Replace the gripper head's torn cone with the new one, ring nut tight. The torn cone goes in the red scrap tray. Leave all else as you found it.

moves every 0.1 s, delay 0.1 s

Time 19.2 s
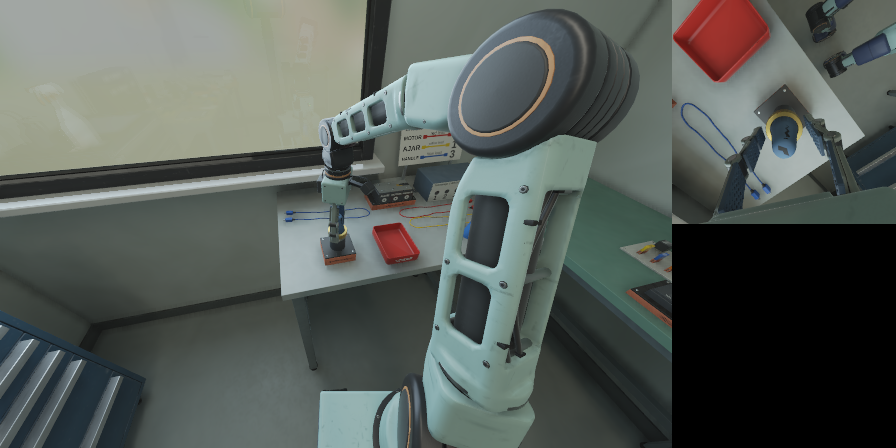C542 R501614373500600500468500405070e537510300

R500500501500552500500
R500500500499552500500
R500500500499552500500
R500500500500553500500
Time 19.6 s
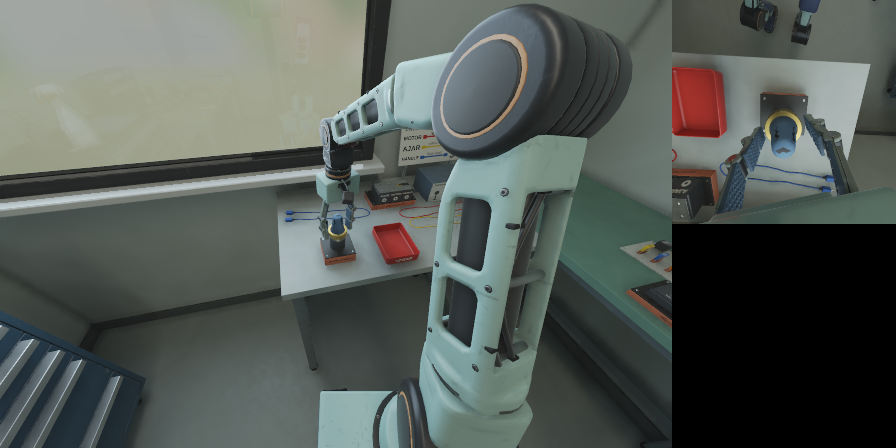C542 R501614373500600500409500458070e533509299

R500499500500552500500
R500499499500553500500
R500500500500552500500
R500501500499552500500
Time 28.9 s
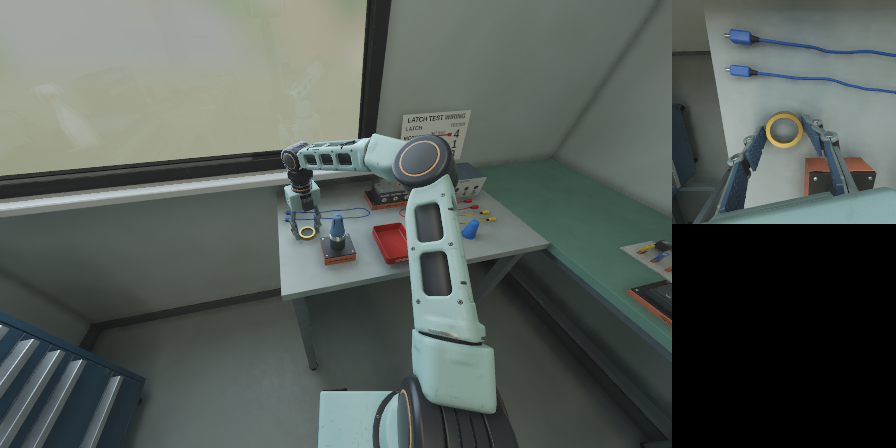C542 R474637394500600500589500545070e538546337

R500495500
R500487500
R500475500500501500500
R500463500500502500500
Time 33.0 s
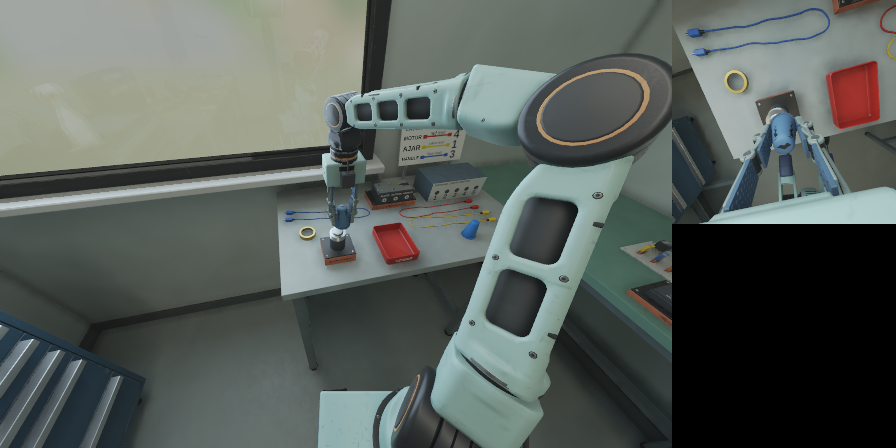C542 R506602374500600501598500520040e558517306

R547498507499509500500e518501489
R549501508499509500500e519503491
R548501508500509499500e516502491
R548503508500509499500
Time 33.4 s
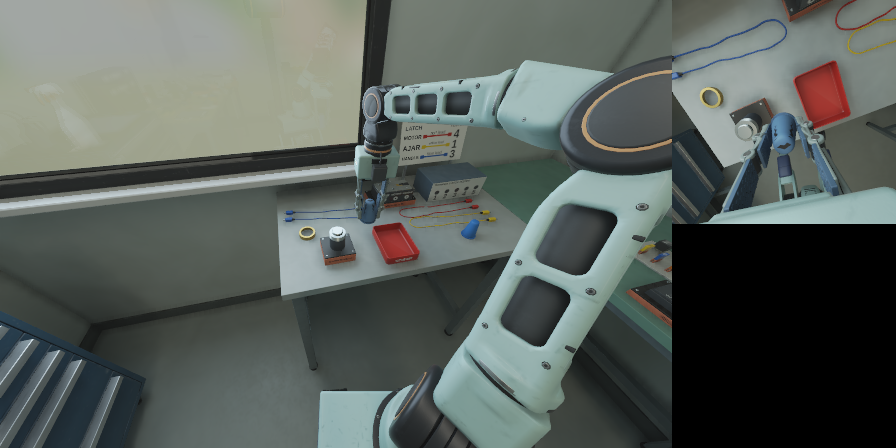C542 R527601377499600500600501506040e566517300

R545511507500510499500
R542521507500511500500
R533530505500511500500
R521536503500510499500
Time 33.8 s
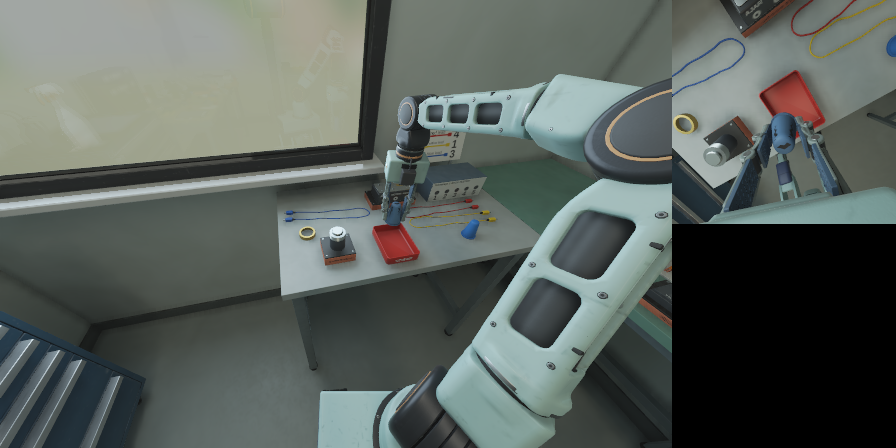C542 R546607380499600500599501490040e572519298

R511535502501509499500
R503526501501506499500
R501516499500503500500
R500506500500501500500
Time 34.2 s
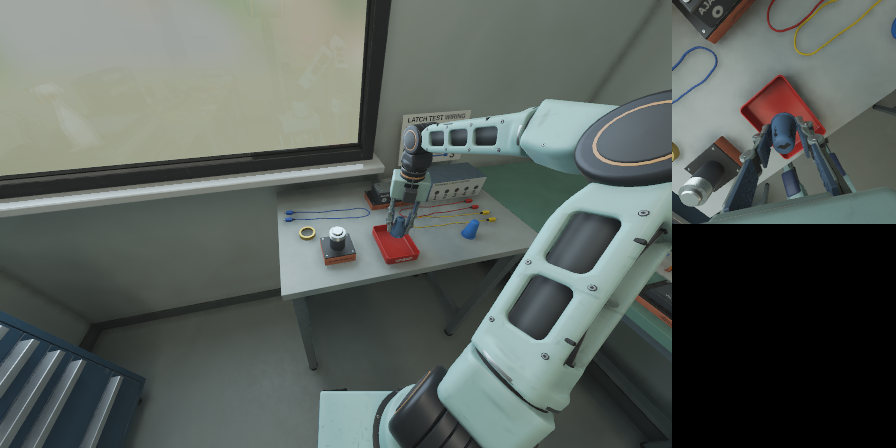C542 R550621380500600500598500479040e575523301

hold
hold
hold
hold
R500508500
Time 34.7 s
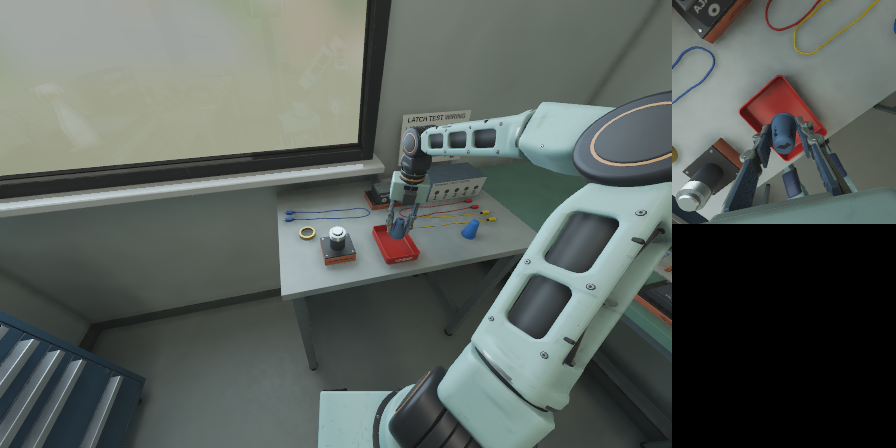C542 R550621380500600500598500479040e576523302

R500517500
R500522500
R500523500
R500519500
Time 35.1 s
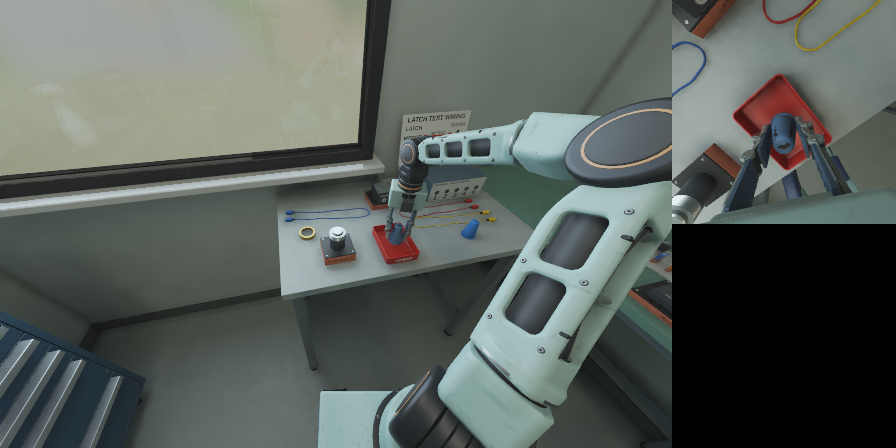C542 R550629380500600500598500479040e577525304

R500514500
R500507500
hold
hold
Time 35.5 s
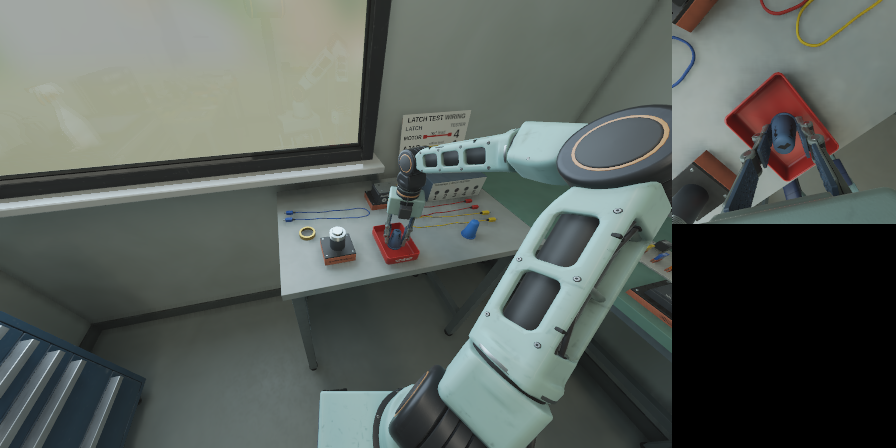C542 R550634381500600500598500479040e577527306

R500501500500500500513
hold
hold
hold
hold
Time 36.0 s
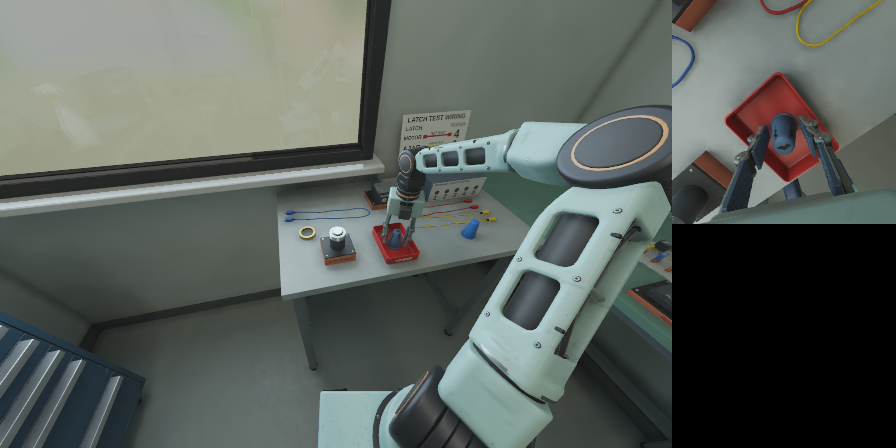C542 R550634380500600500598500479053e577527306

hold
R500495500500501500500
R500487500
R500476500500503500500
R500465500500504500500
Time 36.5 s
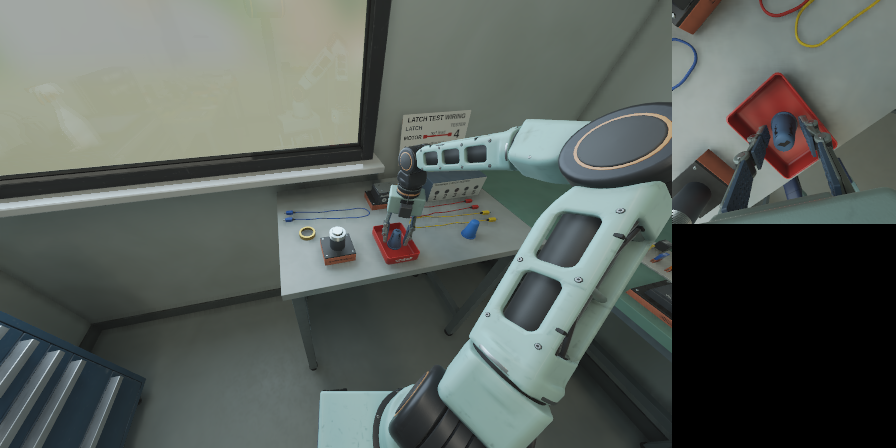C542 R550631380500600500598500478053e577526305

R504458501500505500500e496488486
R513458502500506500500
R526467505500506500504
R538484507499506500500
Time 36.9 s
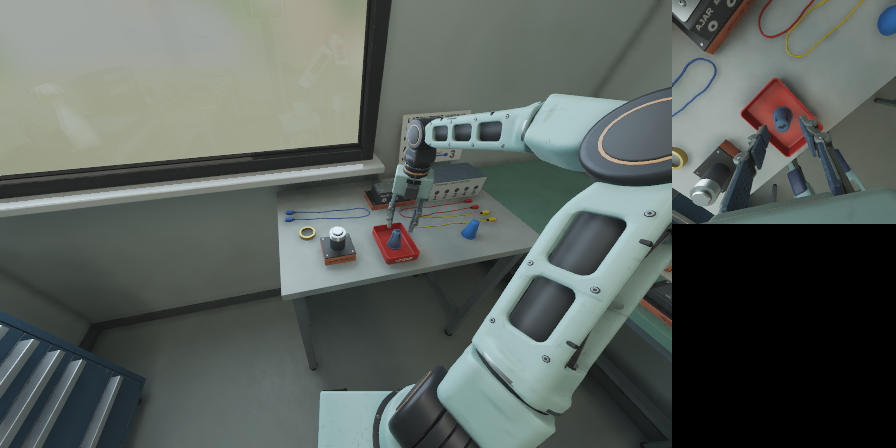C542 R553614381500600501595500470053e575521299

R547496509499506500505
R550500510500506500500
R549500509500505500500
R548500509500505500500
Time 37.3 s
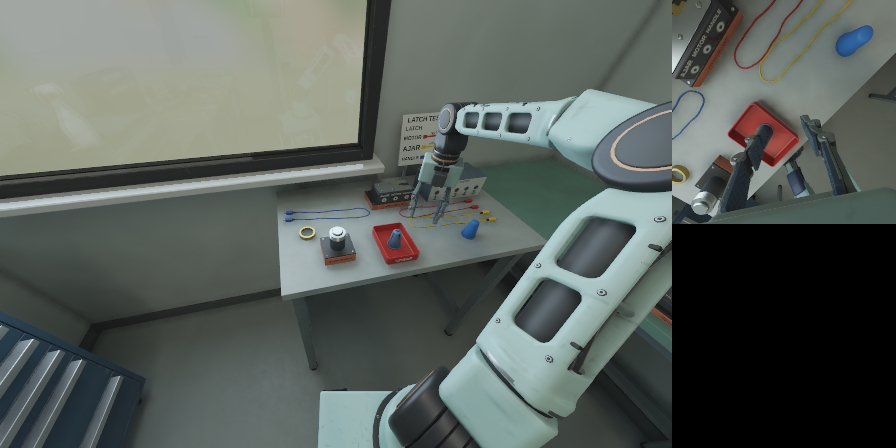C542 R572610384500600500592500462060e579524299

R549501510500506500505
R549501510500506499500
R548500510501505499503
R549500509501505499500
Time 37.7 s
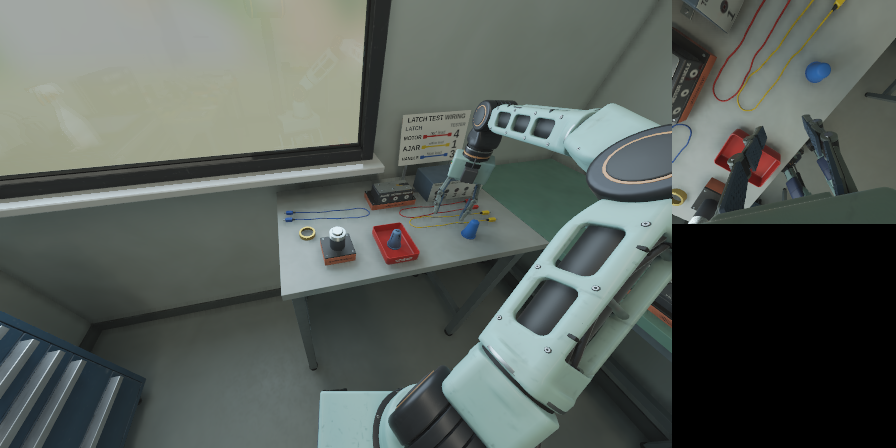C542 R593610388499600499589500454065e585531302

R548503508500506499500e512524513
R542507509500506499500
R532512507500505499500
R517516504500503499500
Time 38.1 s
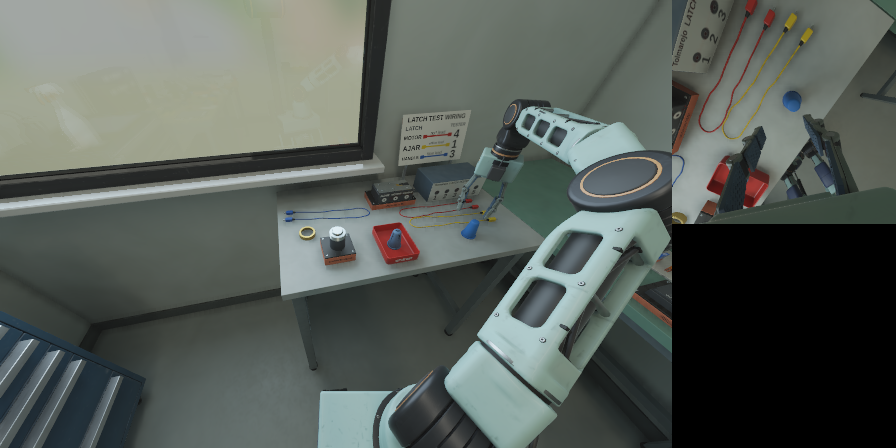C542 R614611392499600500584500446068e590541308

R506514501500502499503
hold
R500501500
hold
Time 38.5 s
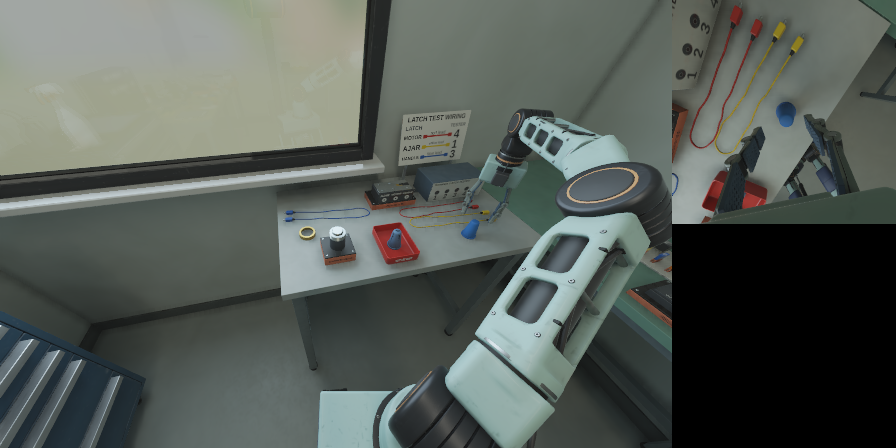C542 R618616393500600499583500444071e592545310

hold
hold
R502506500
R504513500
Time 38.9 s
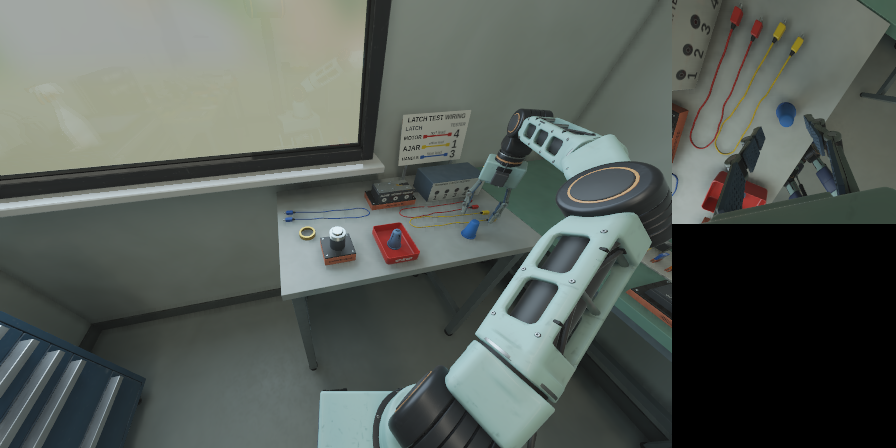C542 R618616393500600500583500443071e592544310

R504522499
R502527500
R501528500
R500526500
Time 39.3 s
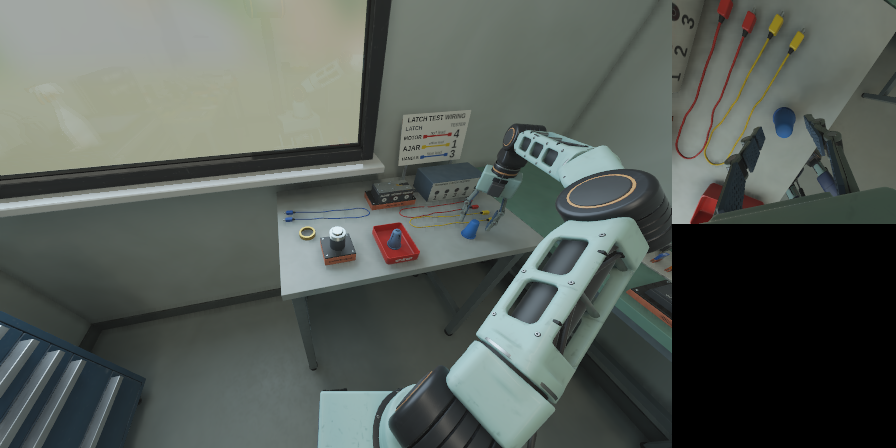C542 R620626393500600500583500444071e593547310

R500519500
R500513500
R500507500
hold
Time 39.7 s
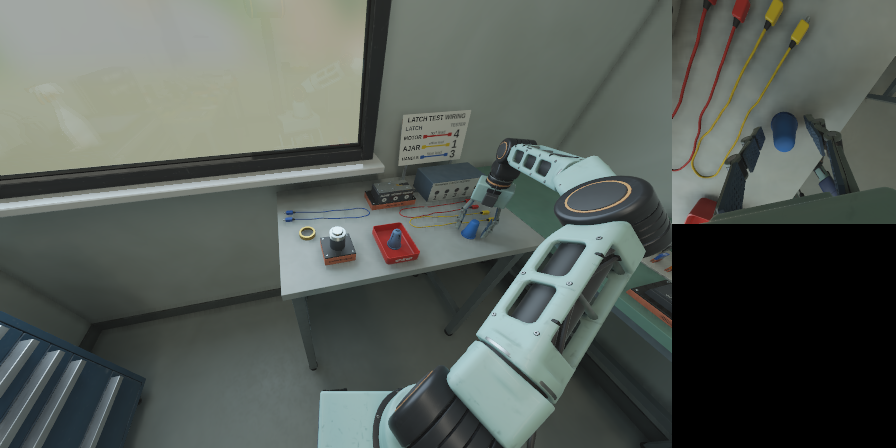C542 R620634393500600499583500444071e595550310

hold
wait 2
R500500500500500500460
R500500500500500500460
R500500500500500500460
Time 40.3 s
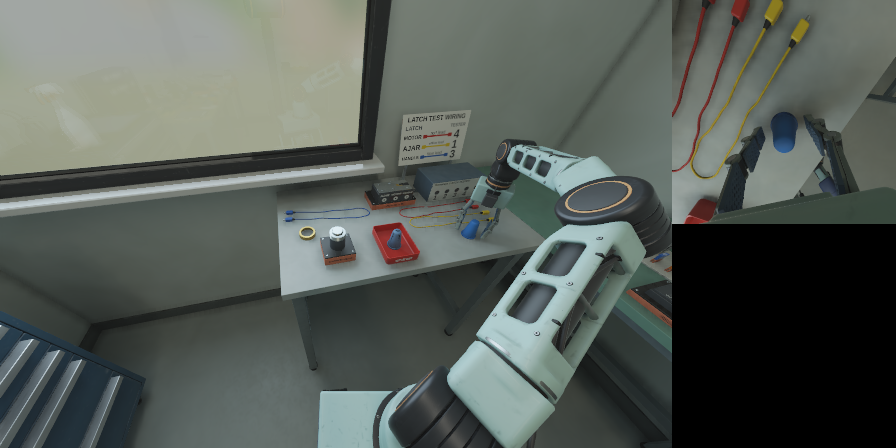C542 R620634393500600500583500444068e595550310

R500500500500500500469
hold
hold
hold
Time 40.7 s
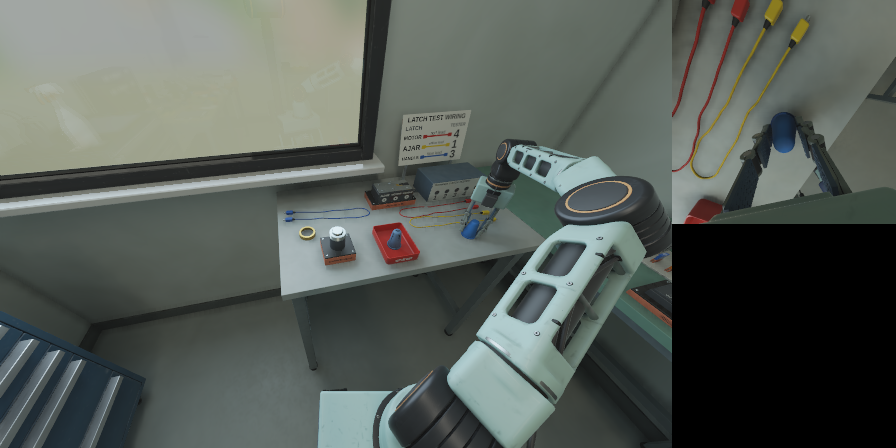C542 R620634393500600500583500444040e595550310

hold
R500495500500499500500
R500486500500498500500
R500473500500496500500
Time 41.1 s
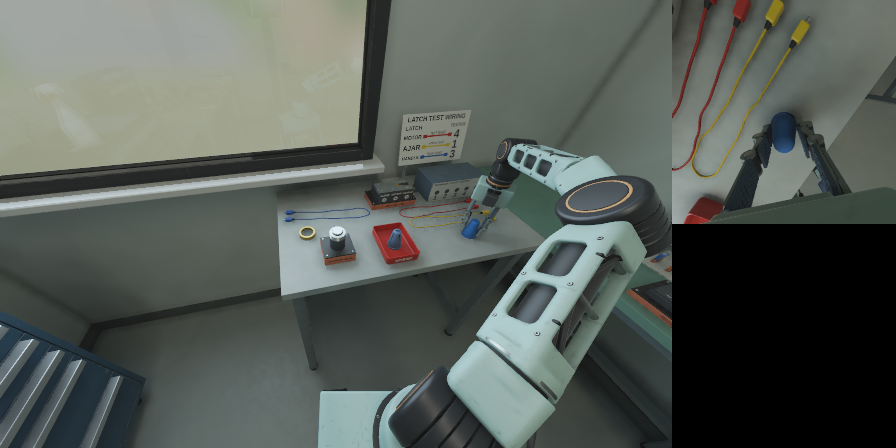C542 R620633393500600500583500444039e595550310

R500461500500493500500
R496452500500491500500
R490450498500491500500e492485497
R479455496500490500500
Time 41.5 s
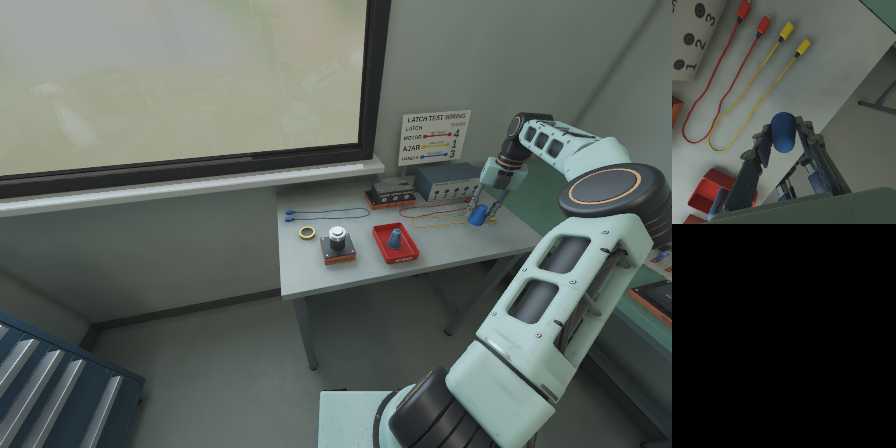C542 R618615393500600500589500454039e592545309

R466466494500489500500
R456480493500489500500
R450490491499490500500
R449497490499491501500
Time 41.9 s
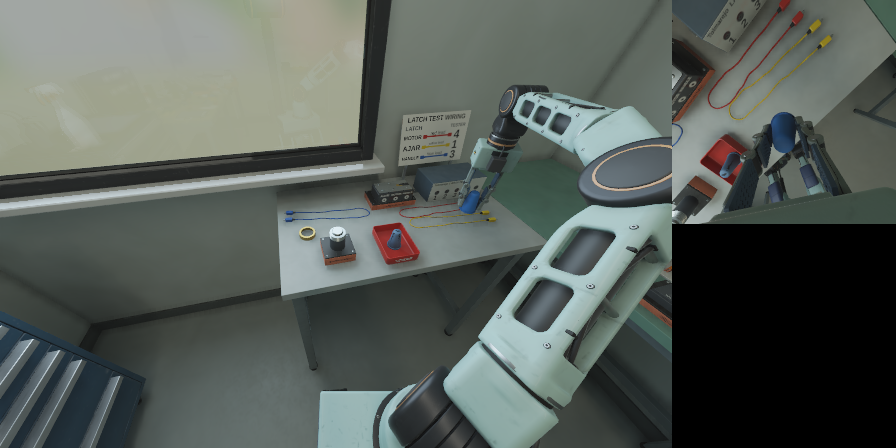C542 R603603390501600501595499469039e588534304

R449500491500492501500
R449500491500492501500e491487491
R447500491499491501500
R448500491499491501500
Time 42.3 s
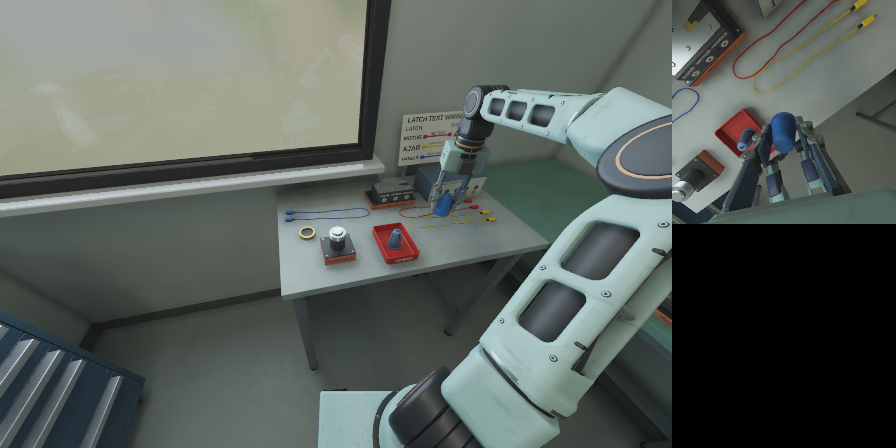C542 R580602386501600500598499482039e582526299

R448500491500491501500
R449499491500492501500
R448499491500492501500
R448500491500492501500
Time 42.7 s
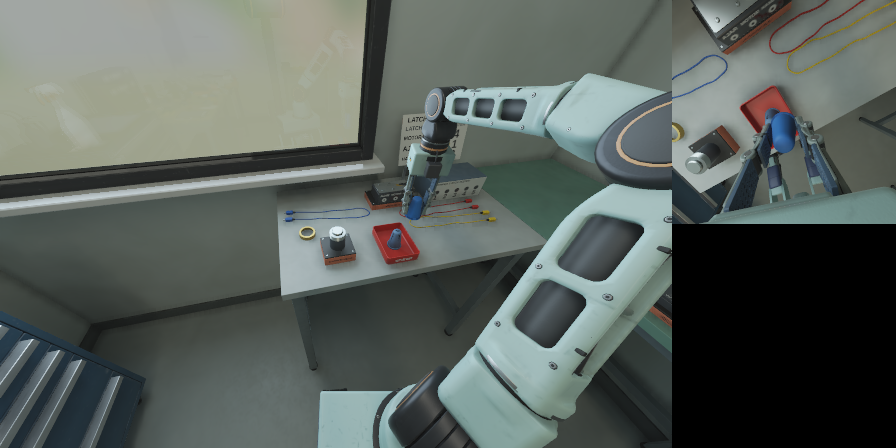C542 R557602382500600500600500495039e576521297

R447500490499491501500
R449500491499491500500
R449500492500492500500
R448499491500491501500
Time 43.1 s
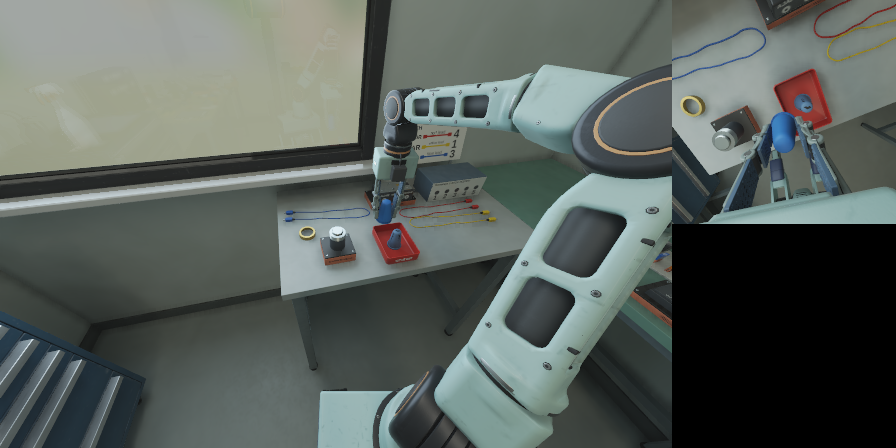C542 R533602378501600500600499508039e569517299

R448499490500491501500e487500510
R449500491500492500500
R451501492500492500500
R461504493500493501500
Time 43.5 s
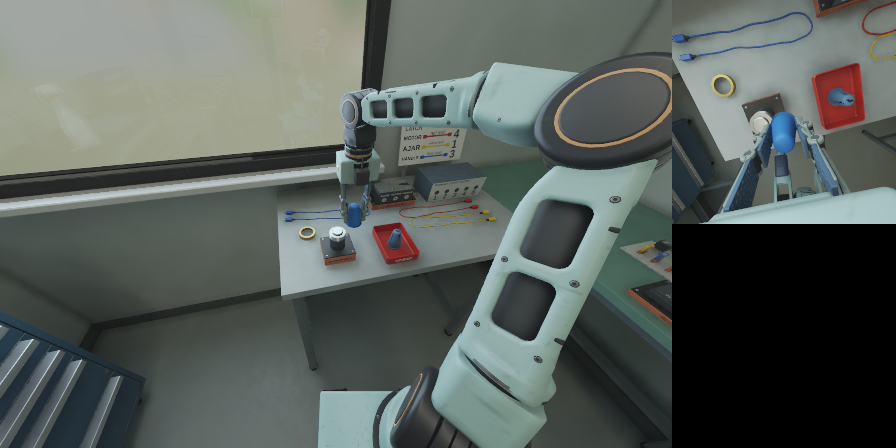C542 R511602375501600500598499521039e561517304

R476510495500494501500
R489511498500496501500
R497506500
hold
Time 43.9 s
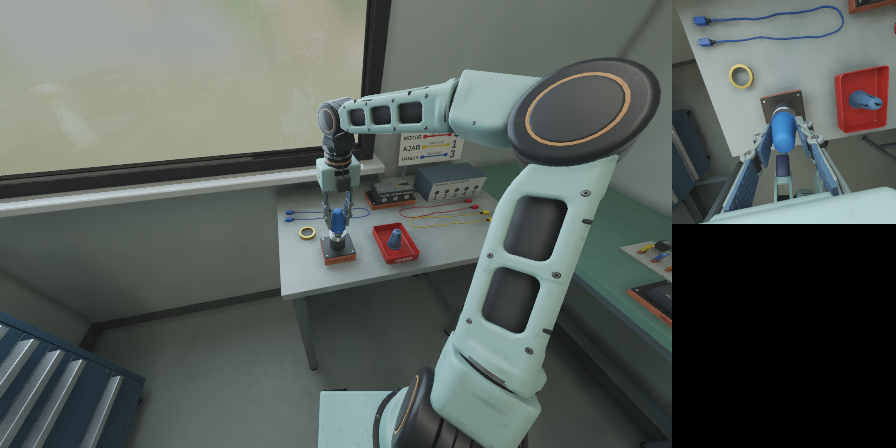C542 R501606373500600500596500529039e557518308

hold
R500500500
hold
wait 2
R500504500
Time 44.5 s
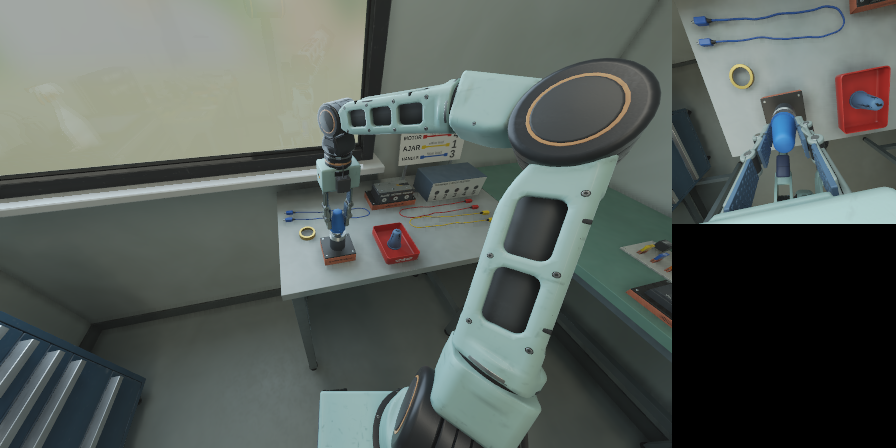C542 R501606373500600500596500528039e557518308

R500508500
R500509500
R500508500
R500507500
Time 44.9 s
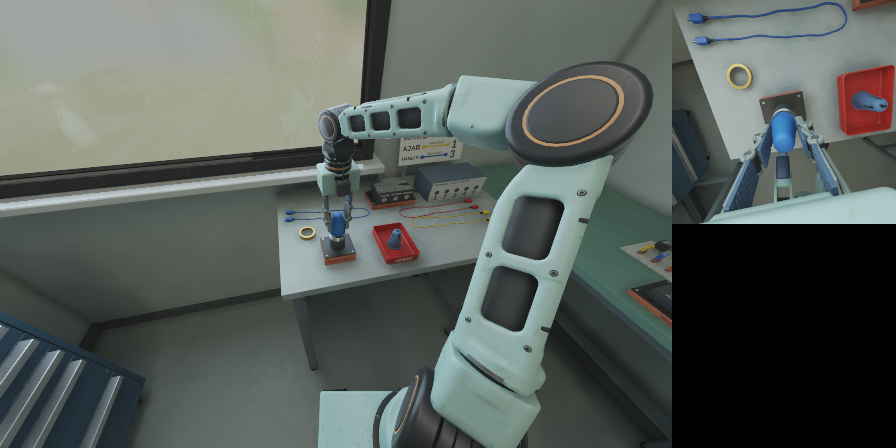C542 R501609373500600500596500528039e558519309

R500506500
R500504500
hold
hold
R500504500500500500527
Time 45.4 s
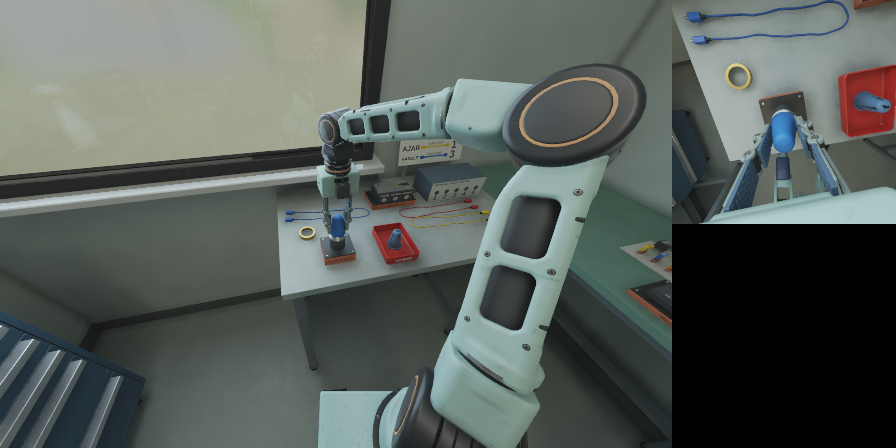C542 R501611373500600500596500528039e558520310

hold
hold
hold
hold
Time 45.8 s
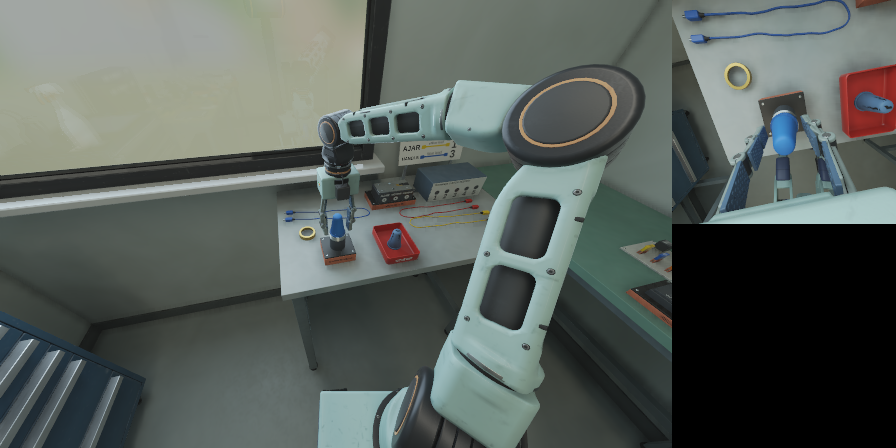C542 R501612373500600500596500528066e558520310

hold
R500495500
R500487500500499500500
R500475500
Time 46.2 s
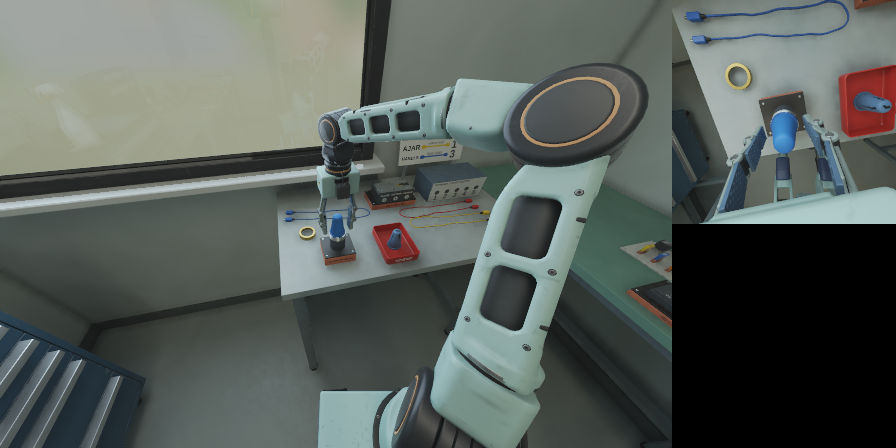C542 R501610373500600500596500529066e558519309

R500464500500498500500
R494459504500497500500
R484462511499496500500
R473474519499496500505
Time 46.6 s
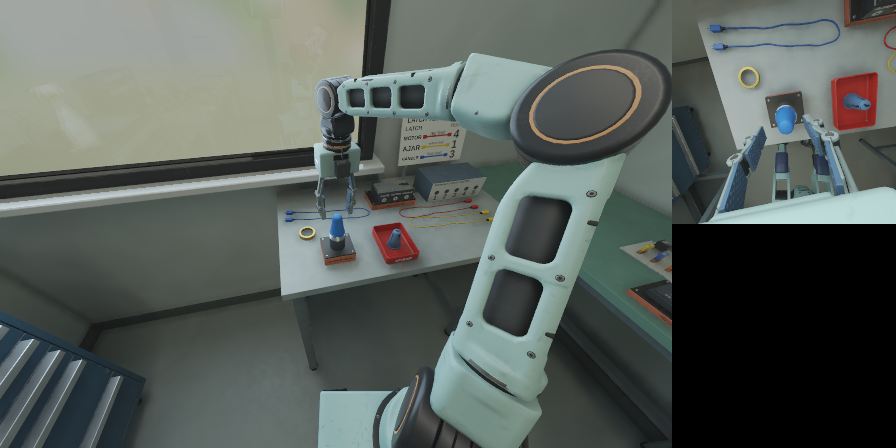C542 R499594375500600500595500532066e556517307

R465489526500497500500
R460501529500497500506
R459509529500497499500
R464520525501497500500
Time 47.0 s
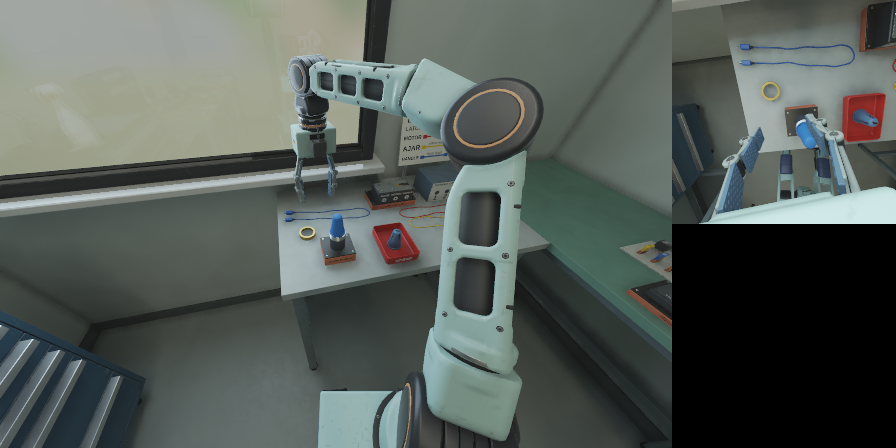C542 R484590386500600499593500537074e545524319

R473534519501496500500
R485543512501496500500
R493549506501497500500e504517513
R498550501501497501500
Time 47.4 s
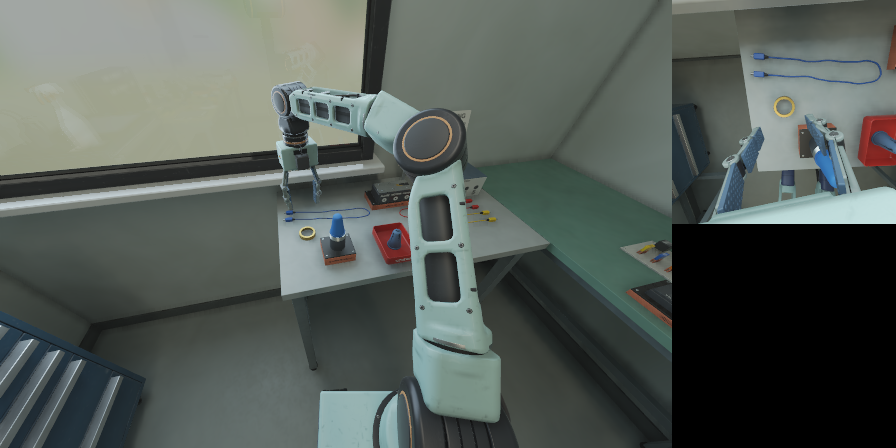C542 R474605393501600499591500542074e534534329

R500548500501497501500
R500539500
R501529500500499500500
R501516500
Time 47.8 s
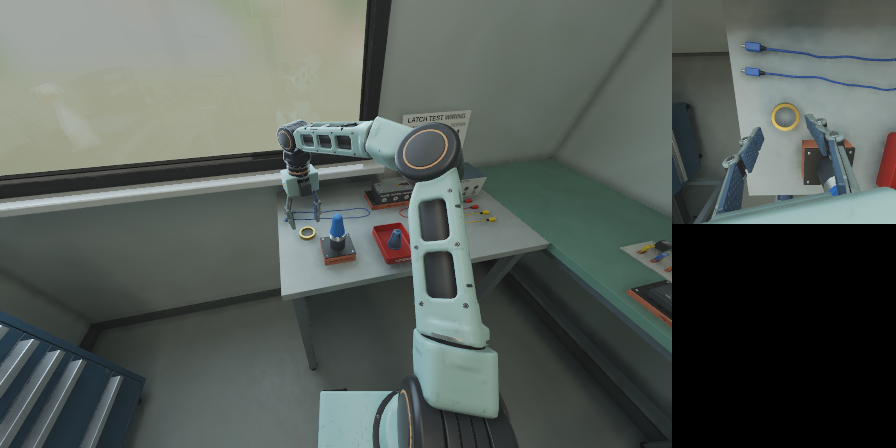C542 R474625393500600500589500545074e537540334

R500507499
R500501500
hold
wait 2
R500505501
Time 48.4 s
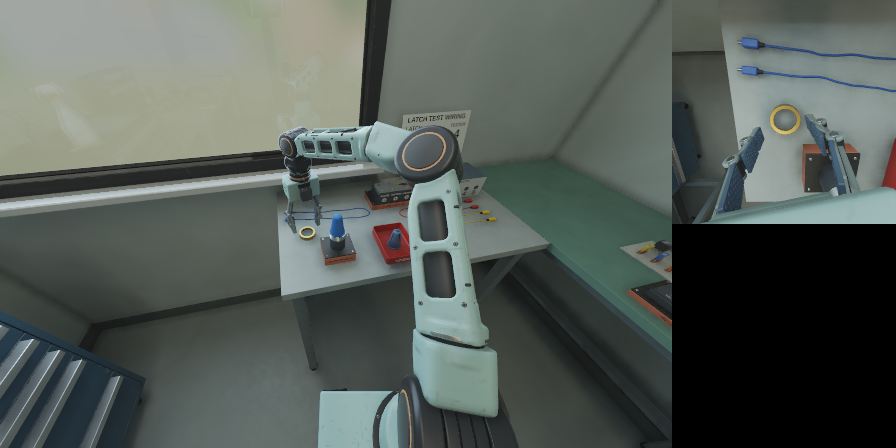C542 R474627393500600500589500545074e537542334

R500511503
R501516503
R501517502
R500515501
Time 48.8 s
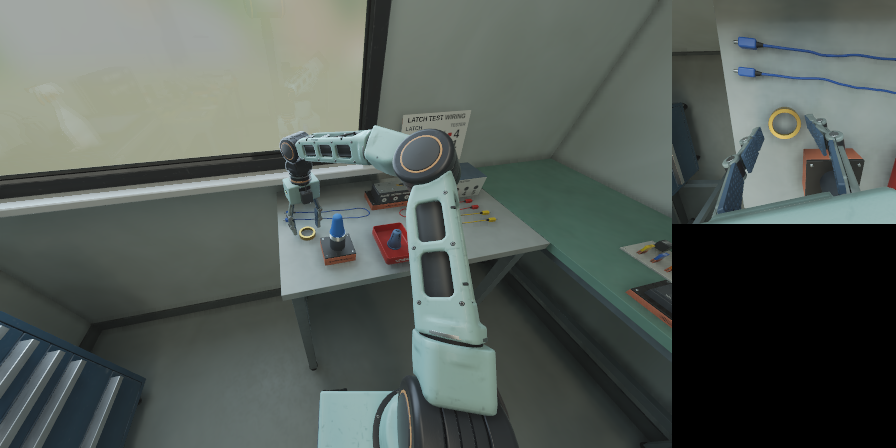C542 R475632394500600500589500545074e537544336

R500512500
R500507499
hold
hold
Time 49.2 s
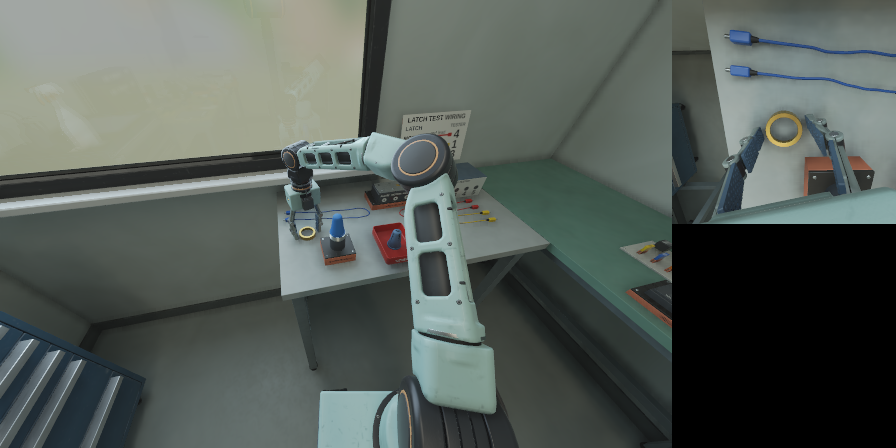C542 R475637394500600500589500545074e537546337

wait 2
R500499500500500500470
hold
R500500500
hold
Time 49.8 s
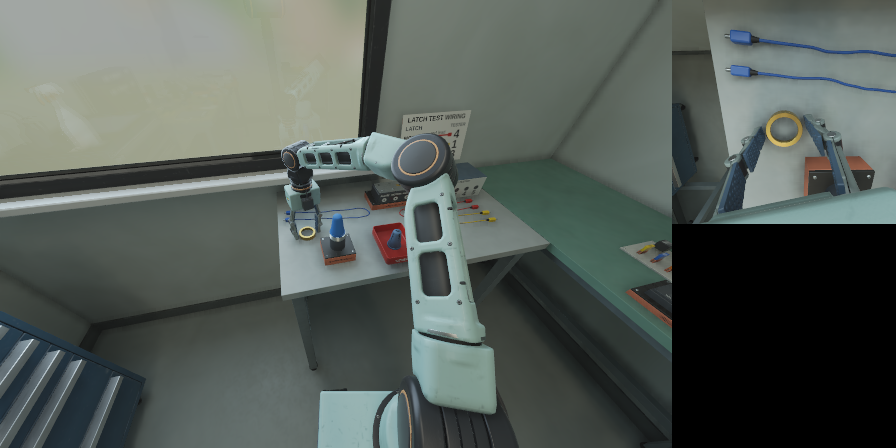C542 R474637394500600500589500545065e537545337

hold
hold
R500495500500500500490
R500486500500500500490
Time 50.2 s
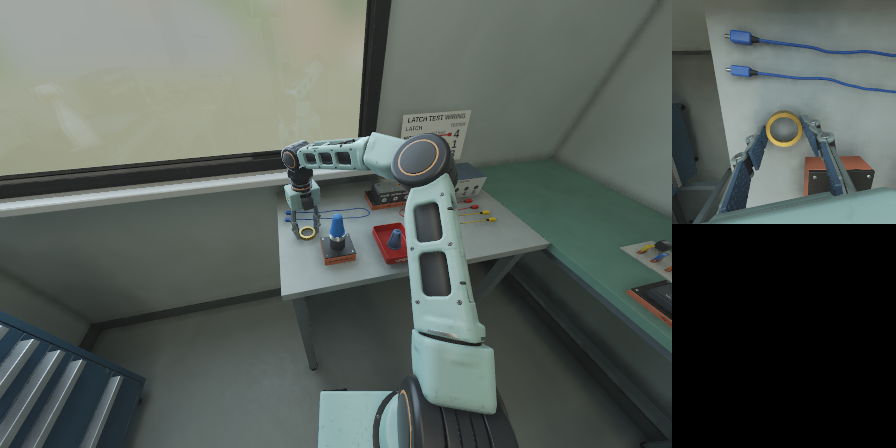C542 R474637394500600500589500545058e537545337

R500472500500500500490
R500459500500501500500
R500451500e499486491
R500448500500501500500
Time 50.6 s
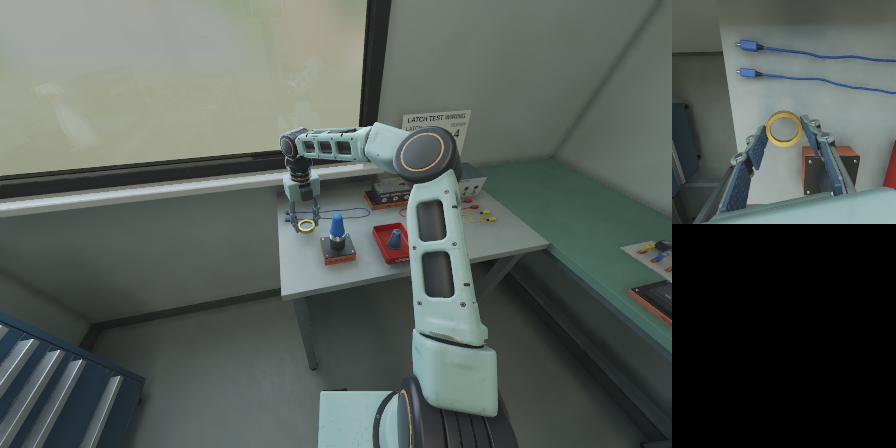C542 R475625394500600500589500545058e537541334

R501447500500502500500
R502446498
R509450492500502500500
R520459484
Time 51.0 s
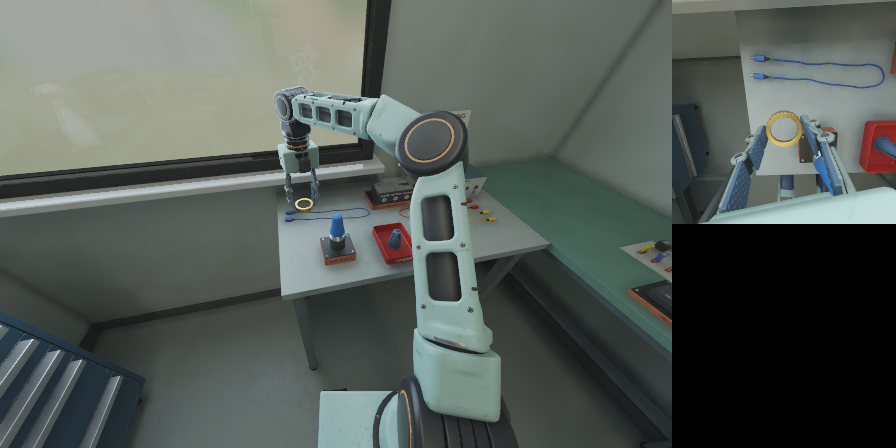C542 R475602394500600500590500543058e535534329

R532471476500502500500
R539485470499502500500e536475470
R540497469e536479468
R540502469499501499500e532480465
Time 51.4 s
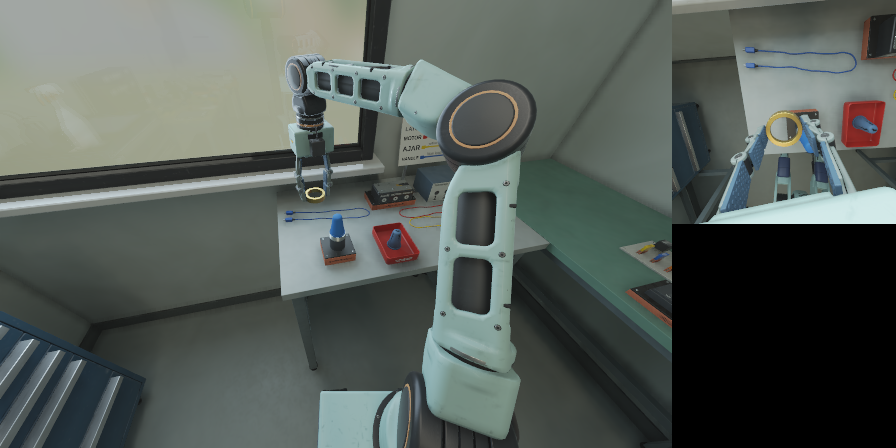C542 R487589384499600501592500540058e546523318

R531507475499502499500e523486472
R518514486e513494486
R508515495
R502507499
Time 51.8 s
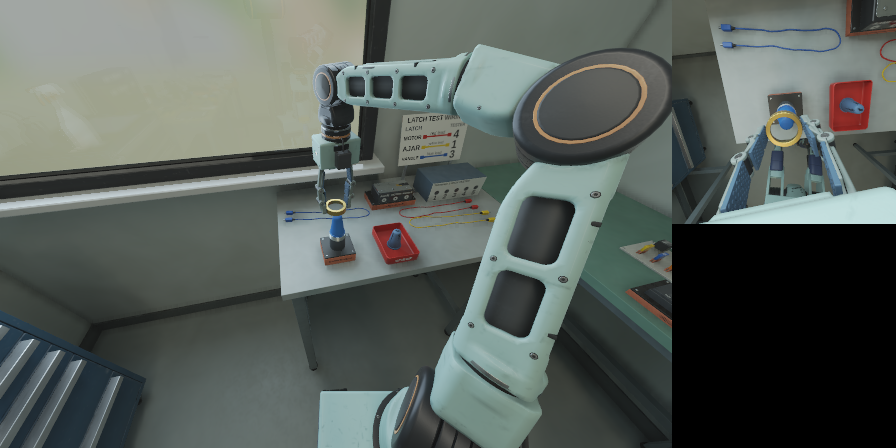C542 R501592374500600501592500538058e556517306

hold
hold
hold
hold
R501509500500497500500
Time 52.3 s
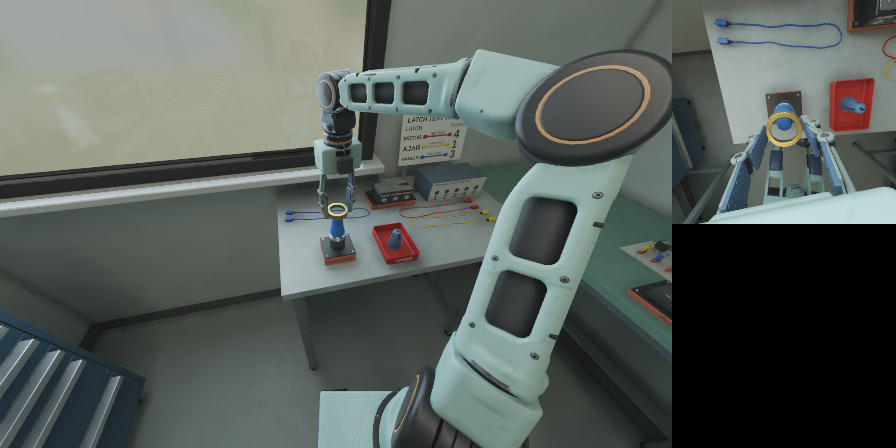C542 R501594373500600500592500538058e557517306

R501520500500493500500
R501529500500490501500
R500533500500489501500
R500529500500492500500
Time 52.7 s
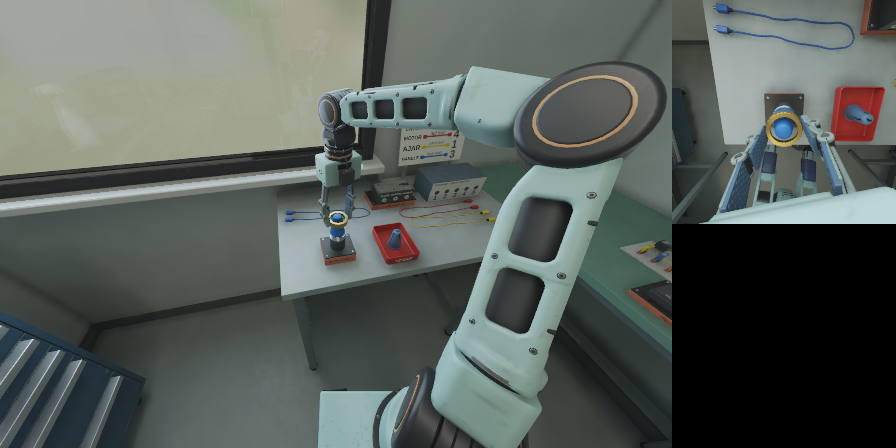C542 R502604373500600500587500549058e559519308

R500521500500495500500
R500514499
R500511499
R500506500
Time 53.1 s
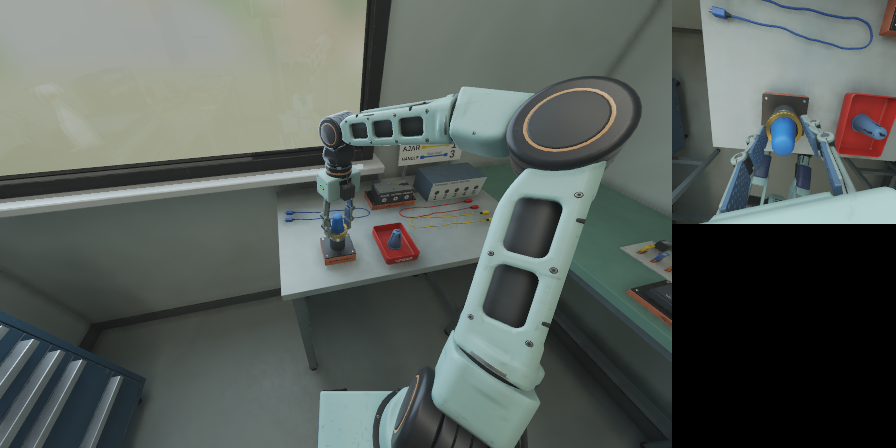C542 R501613373500600500584500554058e561522312

R500503500
hold
hold
R500503500500512500500
R500503500500526500500
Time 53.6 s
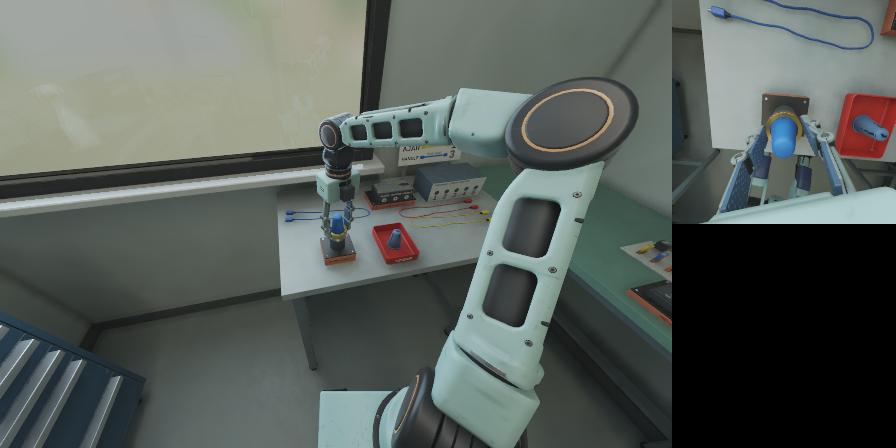C542 R501613373500600500585500552058e561523312

R500503500500539500500
R500503500500548500500
R500503500499552500500
R500503500499554500500
